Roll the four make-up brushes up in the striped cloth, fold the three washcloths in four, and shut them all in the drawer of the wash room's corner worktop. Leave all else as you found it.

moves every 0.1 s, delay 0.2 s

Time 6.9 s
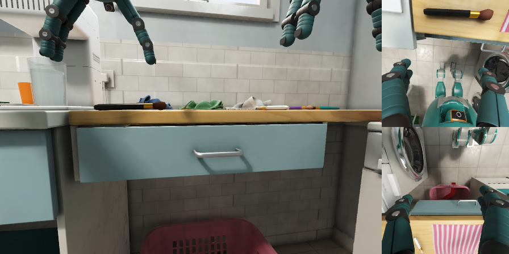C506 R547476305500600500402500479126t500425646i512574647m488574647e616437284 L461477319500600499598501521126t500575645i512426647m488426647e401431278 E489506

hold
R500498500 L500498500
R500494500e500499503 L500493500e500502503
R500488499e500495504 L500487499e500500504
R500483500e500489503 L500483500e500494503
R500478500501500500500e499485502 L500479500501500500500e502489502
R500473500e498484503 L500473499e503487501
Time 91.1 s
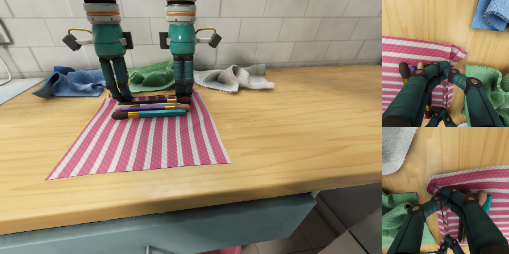C535 R498542346500600498514499401000t500498644i512499646m488499646e556479299 L463542341500600499486501599000t500502645i512499647m488501647e432469276 E489535

R501499500 L500498500
R500497500 L500497500
R500495499501500500500 L500495499501500500500
R500494498502500500500 L500494498502500500500
R501493497502500500500 L500493497502501500500
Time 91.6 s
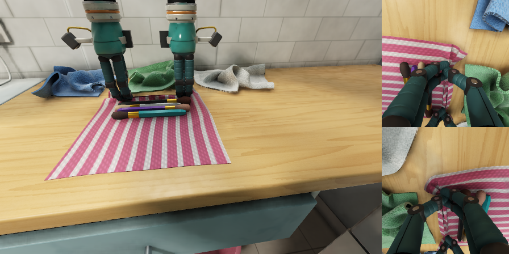C535 R498541346500600498514498401000t500498644i512499646m488499646e557478299 L463541341500600499486501599000t500502644i512499647m488501646e432469276 E489535

R501493496502500500500 L501493496502501500500
R500493495503500500500 L501493495503500500500
R500493495503500500500 L501493494503500501500
R501494495503500501500 L501494494503500501500
R501495495 L501495495502500500500i500513493
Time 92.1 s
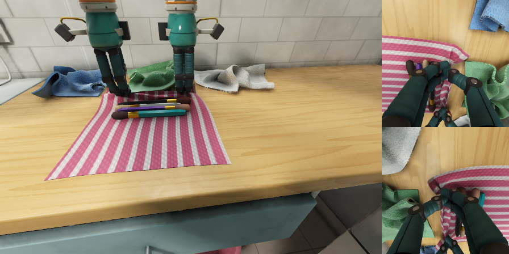C535 R499537344500600503514503401000t500498644i512498646m488499645e561477300 L464537339500600503486497599000t500502644i512499647m488501646e427465274 E489535

R501497497501500500500 L500497497
L500499499501500500500
R500500500 L500500500t500503501i500496500m500495500
hold
hold
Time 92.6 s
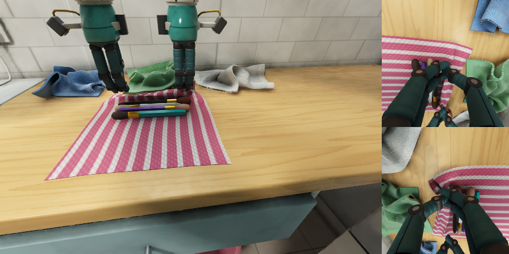C535 R499534342499600507514507401000t500498644i512498646m488499645e564476300 L464535337499600507486493599000t500502644i512500647m488501646e423462273 E489535

Li500500499
hold
Lt500502500
hold
Li500501500
Lt500501500
hold
Lt500502500m500497500
Lt500509501i500494500m500491501
L500500501499500500500t500519502i500484501m500481502
L500501502t500523502i500483501m500477502
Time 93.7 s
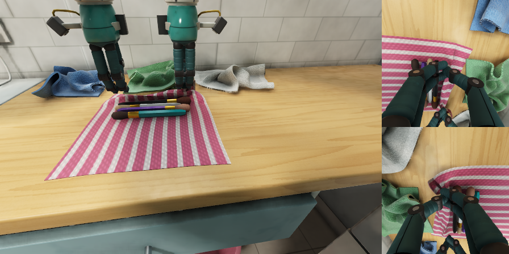C535 R499534342499600506514507401000t500498644i512498646m488499645e564476300 L464535337499600507486493599000t500503643i512496646m488498646e423462273 E489535

L499501504499500500500i500484500
L499502505498500499500m500491500
L499502506497500499500m500497499
L499502506497500500500
L499502506498500500500t500499500
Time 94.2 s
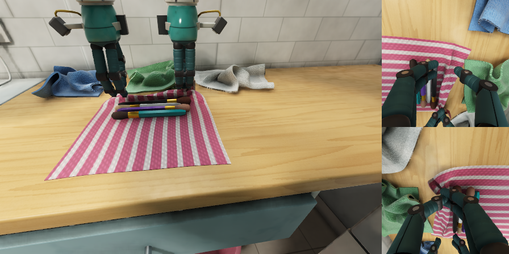C535 R499534342499600506514507401000t500498644i512498646m488499645e564476300 L464535339499600505486495599033t500526645i512477647m488475648e425463274 E489535

L499502506498500500500
L499502506497500500500m500501500
L500503506t500499500
L500504505498500500500
L499505503
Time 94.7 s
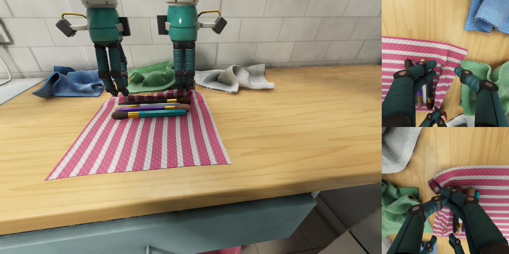C535 R499534342499600506514507401000t500498644i512498646m488499645e564476300 L463536342500600499486501599034t500526645i512475647m488474647e432466276 E489535

L499506501
L499507501
L500507501
L500507500
L500507500
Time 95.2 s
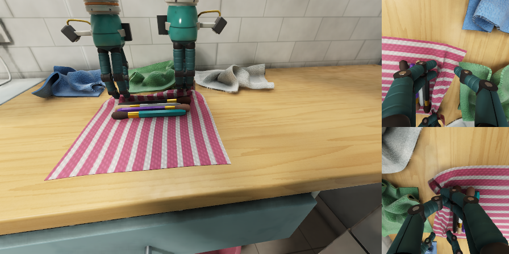C535 R499534342499600506514507401000t500498644i512498646m488499645e564476300 L463539344500600498486502599033t500526645i512475647m488475647e436468276 E489535

L500506500
L500504500
L500503500
L500503500
hold
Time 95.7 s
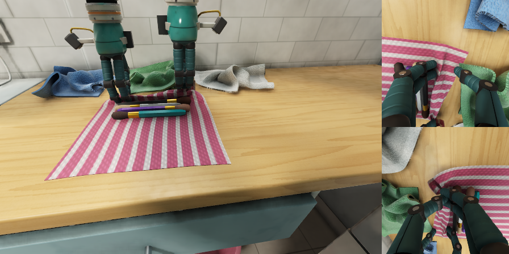C535 R499534342499600507514507401000t500498644i512498646m488499645e564476300 L463542344500600498486502599033t500525645i512475647m488475647e436470276 E489535

Lt500501501
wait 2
L500503498t500495501i500506500m500506500
L500503497t500496500i500510500m500510500
L500502497t500495500i500505500m500505500
L501502496t500495500i500505500m500505500
